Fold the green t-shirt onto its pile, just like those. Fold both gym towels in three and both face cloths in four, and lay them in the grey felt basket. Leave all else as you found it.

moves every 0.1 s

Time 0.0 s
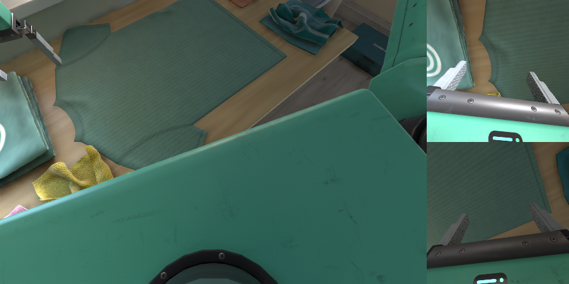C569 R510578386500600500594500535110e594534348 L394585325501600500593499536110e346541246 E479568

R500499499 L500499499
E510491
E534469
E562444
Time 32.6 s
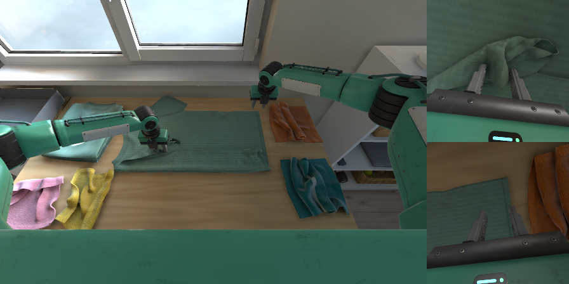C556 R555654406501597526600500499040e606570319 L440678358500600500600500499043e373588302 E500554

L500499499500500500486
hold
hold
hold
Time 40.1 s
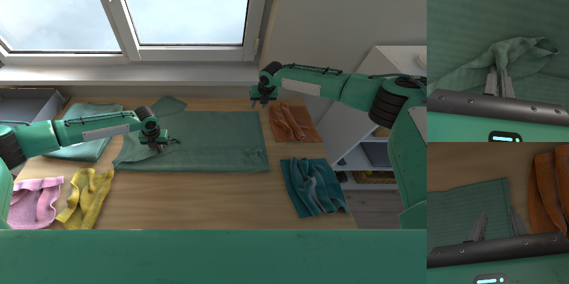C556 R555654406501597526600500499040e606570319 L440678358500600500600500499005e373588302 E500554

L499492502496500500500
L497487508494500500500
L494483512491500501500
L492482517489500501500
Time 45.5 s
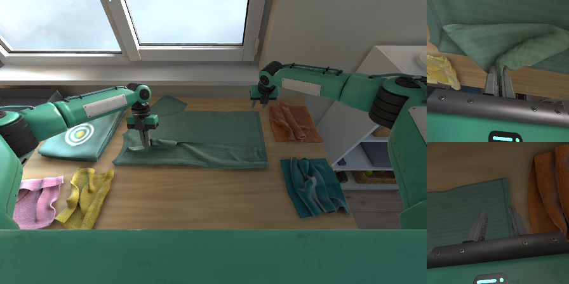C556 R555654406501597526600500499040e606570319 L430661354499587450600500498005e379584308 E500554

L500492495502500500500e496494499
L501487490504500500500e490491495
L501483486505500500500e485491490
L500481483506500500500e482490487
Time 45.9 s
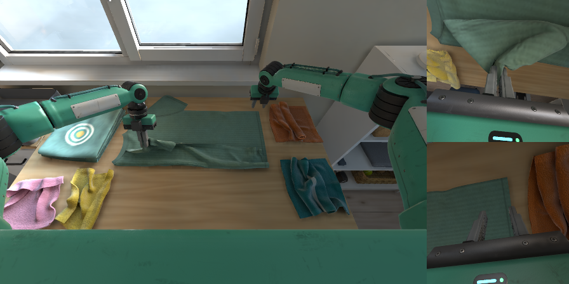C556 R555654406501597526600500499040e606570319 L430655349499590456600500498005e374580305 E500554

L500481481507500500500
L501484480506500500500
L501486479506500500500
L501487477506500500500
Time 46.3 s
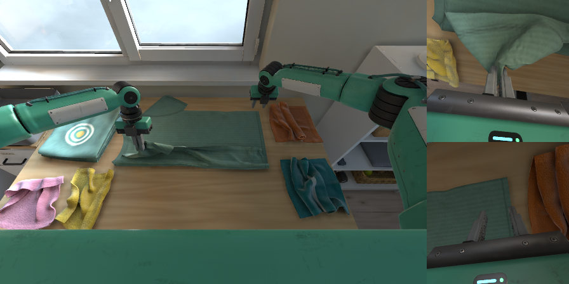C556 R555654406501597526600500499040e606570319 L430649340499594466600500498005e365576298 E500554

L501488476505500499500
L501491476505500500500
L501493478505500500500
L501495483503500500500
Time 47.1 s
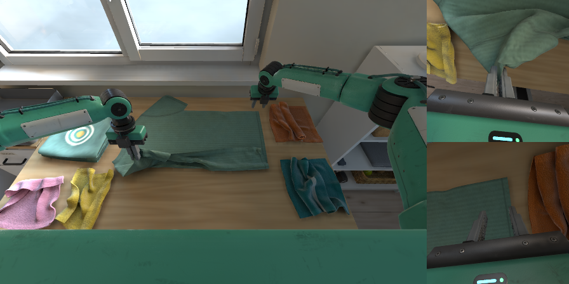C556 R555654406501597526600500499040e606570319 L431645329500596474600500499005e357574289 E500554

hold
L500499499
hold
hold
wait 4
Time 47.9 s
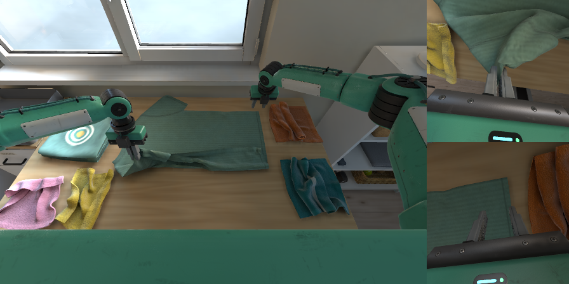C556 R556654406501597526600500499040e606570319 L431645329500596473600500499005e357574289 E500554

L501500496502500500500
L501500493503500500500
L500502488506500500500
L500504483508500500500e491498487
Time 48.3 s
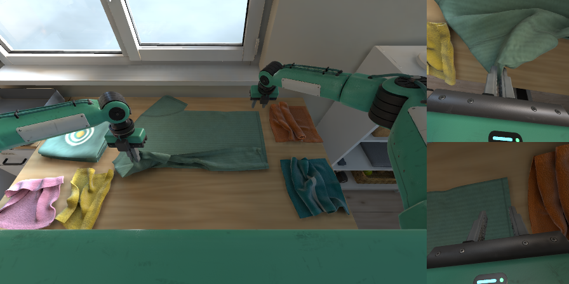C556 R555654406501597526600500499040e606570319 L431645326500598479600500499005e355574286 E500554

L500506478510500500500e489498483
L501508475512500500500e488500480
L501511474513500500500e489502479
L501513475512500500500
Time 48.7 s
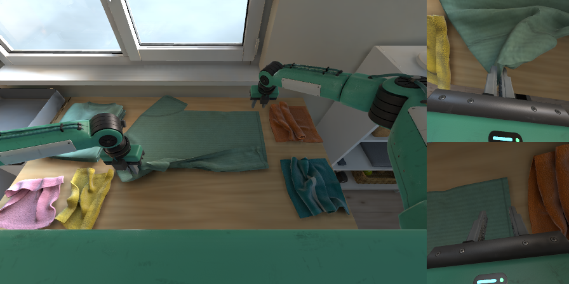C556 R556654406501597526600500499040e606570319 L431650316500600496600500499005e350574278 E500554

L501515476509500500500
L501517476507500499500
L501518478506500499500
L501520479506500500500
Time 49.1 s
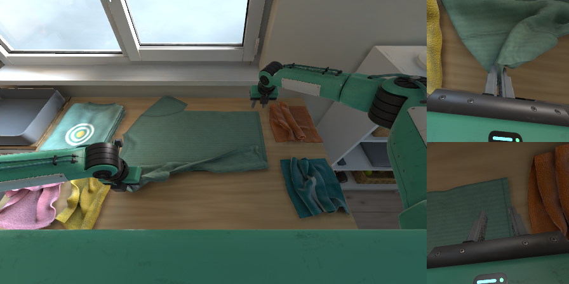C556 R556654406501597526600500499040e606571320 L431657306501600508600499499005e347577270 E500554

L501521480506499500500
L501522481505499500500
L501522482503500500500
L501521484502500500500
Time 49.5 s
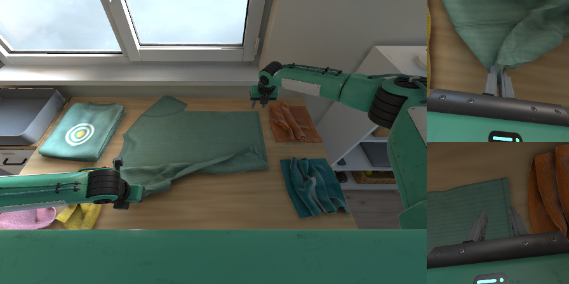C556 R556654406501597526600500499040e606571320 L431668298500599515600500499005e347581266 E500554

L500518487502500500500
L500515489502500500500e502505501
L500510493e502503503
L501505496
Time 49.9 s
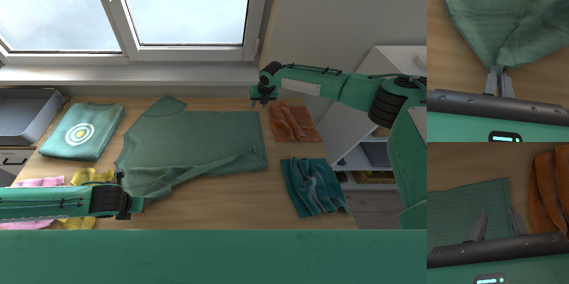C556 R556654406501597526600500499040e606571320 L431674294500598518600500499005e347584266 E500554

L501502497
L500500499
hold
hold
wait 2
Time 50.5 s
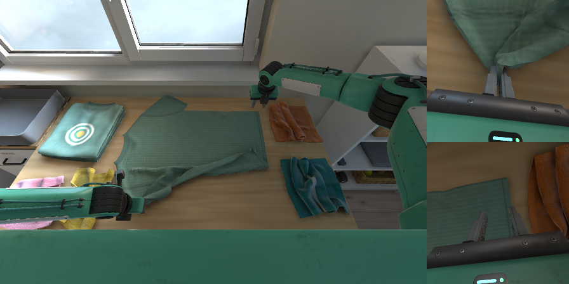C556 R556654406501597526600500499040e606570320 L431675293500598518600500499005e347584266 E500554

R499499492499500500500
R497499483497500500500
R495500471494501500500e507496496
R492501461492500501500e509495496
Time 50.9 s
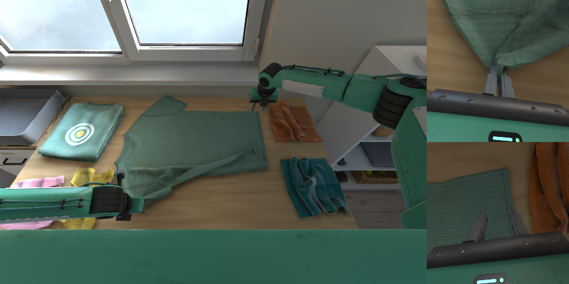C556 R554654401501597523600500499040e608569318 L431675293500598518600500499005e347584266 E500554

R492503456491500501500
R492505454491500500500
R492508454492500500500
R493511455493500500500e508503495
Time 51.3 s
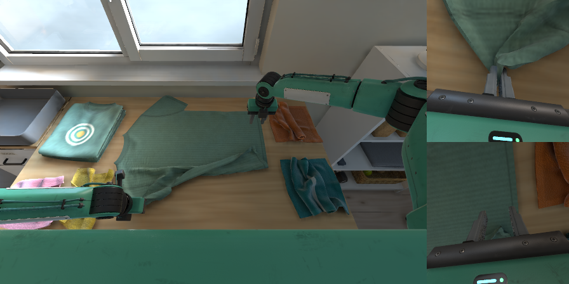C556 R550656382500599510600500498040e614570315 L431675293500598518600500499005e347584266 E500554

R494515457494500500500e507505495
R494518461495500500500e503508497
R496516471496500500500
R498510483497500500500
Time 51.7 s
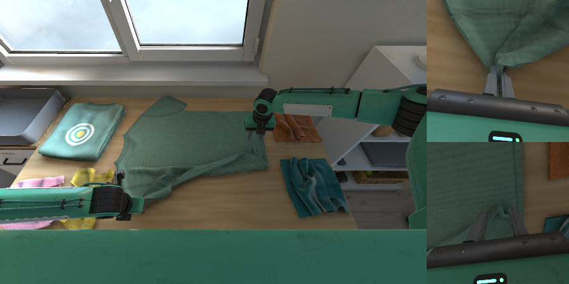C556 R547664364500600501600500498040e617572314 L431675293500598518600500499005e347584266 E500554

R499504492
R500501497
hold
hold
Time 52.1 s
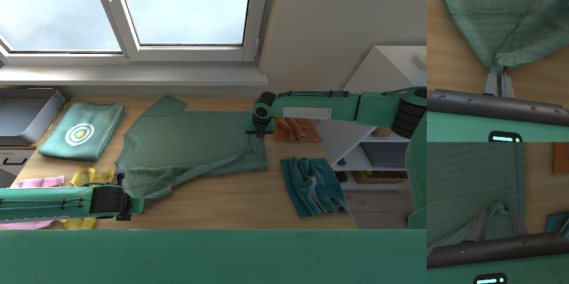C556 R547666362500600500600500498040e617573313 L431675293500598518600500499005e347584266 E500554

hold
hold
R500511498
R501523496
R501528496500500501500
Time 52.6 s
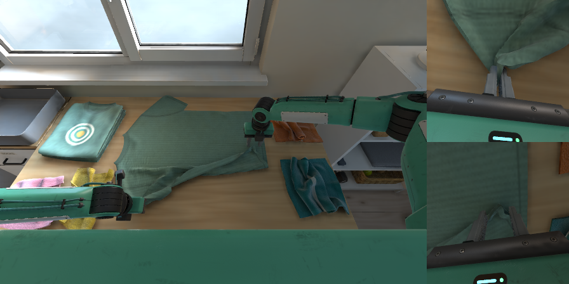C556 R547671361500600500600500498040e616576313 L431675293500598518600500499005e347584266 E500554

R500525497
R500515498
hold
hold
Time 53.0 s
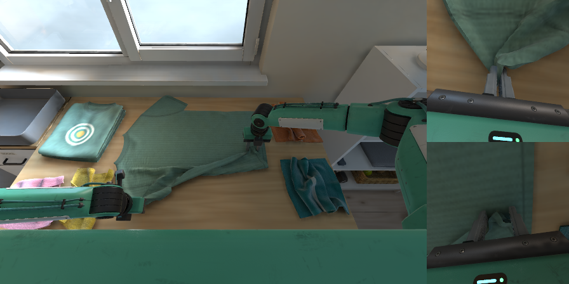C556 R547678361499600500600501498040e615580313 L431675293500598518600500499005e347584266 E500554

R501499499501500500488
hold
hold
hold
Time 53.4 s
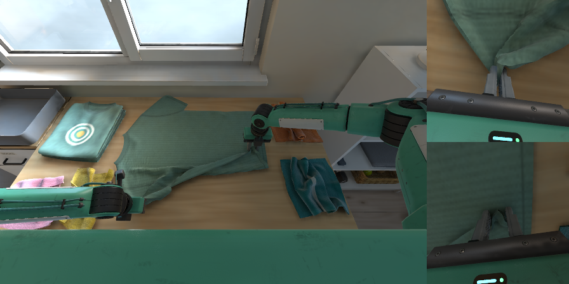C556 R547678361499600500600501498028e615580313 L431675293500598518600500499005e347584266 E500554

R500499499500500500490
R500499499500500500490
R500499499500500500496
hold
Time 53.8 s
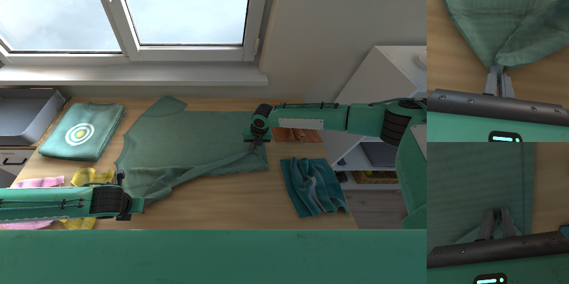C556 R547678360500600500600500498014e615580313 L431675293500598518600500499005e347584266 E500554

R501500499500500500493
R501500499500500500493
R501499499500500500495
hold
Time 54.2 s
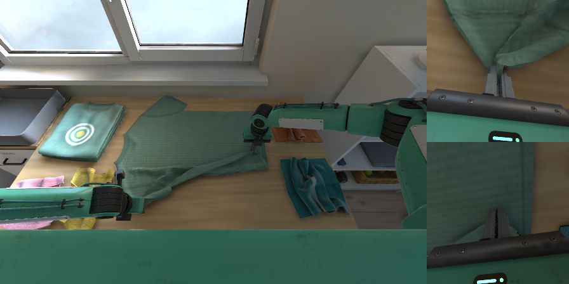C556 R547678360500600500600500498003e615580313 L431675293500598518600500499005e347584266 E500554

hold
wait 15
R500497498
R500495497501500500500 L500498499
R501490496502500500500 L500496499
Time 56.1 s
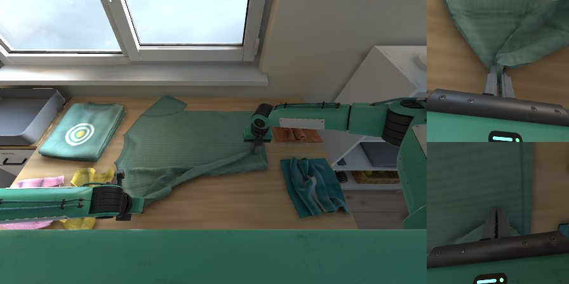C556 R547677360500600501600500498003e615579312 L430675293500598518600500499005e347584266 E500554

R502486493503500500500e507490498 L501495499
R503481489504500500500e509488497 L501494499
R503478486504500500500e513488494 L500494499499501500500
R504476481504500500500e517486491 L500493499
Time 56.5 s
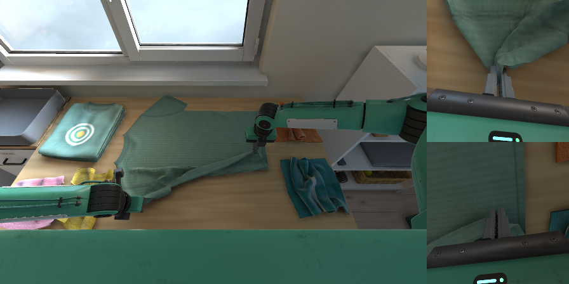C556 R548668355500600507600500498003e620574310 L430673293501599517600500499005e347583265 E500554

R505474476505500500500 L500493499
R505476471506500500500 L500494499499500501500
R506480469506500500500 L499496499
R507485467505500500500 L499496499
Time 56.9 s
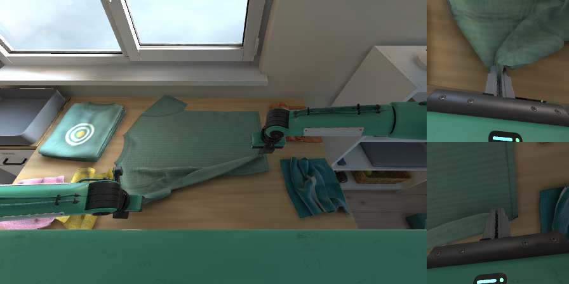C556 R550658342499599516600501499003e629569304 L430670293500599516600500499005e346582265 E500554

R507488466505500499500 L499497499499500500500
R506493465505500499500e514498487 L499498499
R506498464505500500500e513502486
R506503464506500500500e512506486 L499499499499500500500
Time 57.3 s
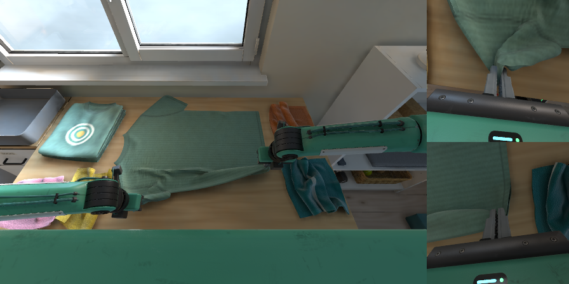C556 R552656327500597524600500499003e636569297 L430670293500599514600500499005e346581265 E500554

R507507465506500500500 L499499499
R506511467506500500500 L498501498499500500500
R505516469505500500500 L498504496498500500500
R505520471505500500500 L498505495498500500500
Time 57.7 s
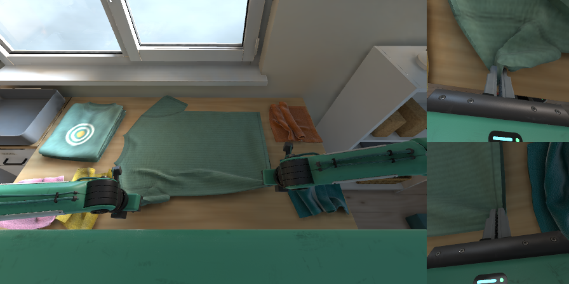C556 R554662313500595533600500499003e640575291 L429671293500599512600500499005e346581265 E500554

R505523474506500500500 L498506495498500500500
R504522479505500500500e499519493 L498506495
R503521484505500500500e498516496 L498506495499500500500
R502518488504500499500 L498505496
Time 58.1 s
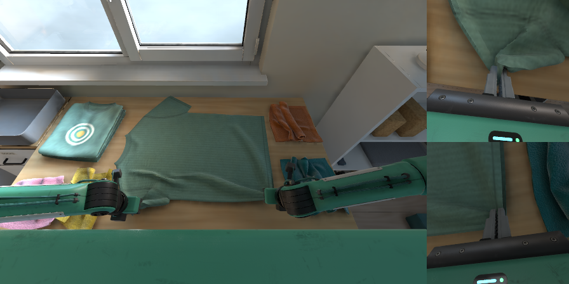C556 R556672304500592540600500499003e641584287 L428674291500600510600500499005e345581264 E500554

R502514492503500499500 L498504497
R501509495 L499503497499500500500
R501505497 L500502497
R501502498
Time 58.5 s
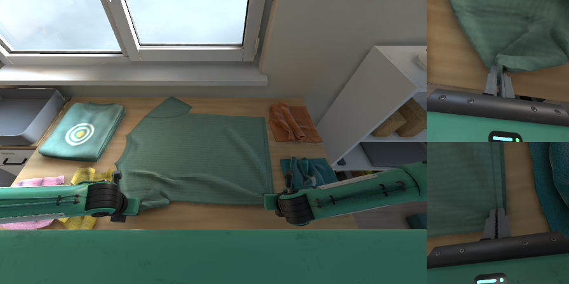C556 R556676303501591542600500499003e640588286 L427675290500600509600500499005e345582264 E500554

hold
hold
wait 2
R500499499501500500518 L500499499500500501515
hold
